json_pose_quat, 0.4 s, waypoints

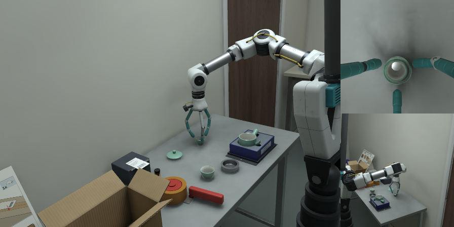R 577 48 845, 0 1 -100, 83 -56 0, 57, tips 0 -35 199, 30 17 199, -30 18 199. Base. Camera -366 1023 1529, 71 -60 -38, -67 -74 -8
{"arm": {"position": [0.577, 0.048, 0.845], "rotation": [0.003, -0.885, -0.466, -0.001], "gripper": 0.057, "thumb": [0.000, -0.035, 0.199], "index": [0.030, 0.017, 0.199], "middle": [-0.030, 0.018, 0.199]}, "base": [0.000, 0.000, 0.000]}

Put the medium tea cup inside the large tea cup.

{"arm": {"position": [0.578, 0.048, 0.834], "gripper": 0.048, "thumb": [0.000, -0.030, 0.199], "index": [0.026, 0.015, 0.199], "middle": [-0.026, 0.016, 0.199]}}
